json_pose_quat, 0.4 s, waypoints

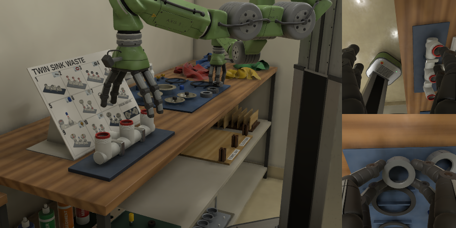R 66 -578 40, 0 0 -100, 69 73 0, 39, tips 19 -28 146, 18 27 146, -18 26 146, -18 -27 146. L 679 269 213, 0 0 -100, 62 -78 0, 126, tips 18 74 147, 18 -74 147, -18 -74 147, -18 74 147. Base. Camera 867 1195 492, -29 -91 -31, -95 30 0
{"right": {"position": [0.066, -0.578, 0.040], "rotation": [0.000, -0.369, -0.930, 0.002], "gripper": 0.039, "thumb": [0.019, -0.028, 0.146], "index": [0.018, 0.027, 0.146], "middle": [-0.018, 0.026, 0.146], "ring": [-0.018, -0.027, 0.146]}, "left": {"position": [0.679, 0.269, 0.213], "rotation": [0.000, 0.944, 0.330, 0.000], "gripper": 0.126, "thumb": [0.018, 0.074, 0.147], "index": [0.018, -0.074, 0.147], "middle": [-0.018, -0.074, 0.147], "ring": [-0.018, 0.074, 0.147]}, "base": [0.000, 0.000, 0.000]}

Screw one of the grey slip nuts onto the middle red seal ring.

{"right": {"position": [0.205, -0.548, 0.082], "rotation": [-0.001, -0.170, -0.985, 0.002], "gripper": 0.024, "thumb": [0.019, -0.018, 0.144], "index": [0.018, 0.011, 0.142], "middle": [-0.018, 0.012, 0.142], "ring": [-0.018, -0.011, 0.142]}, "left": {"position": [0.679, 0.269, 0.212], "rotation": [0.001, 0.944, 0.330, -0.001]}}
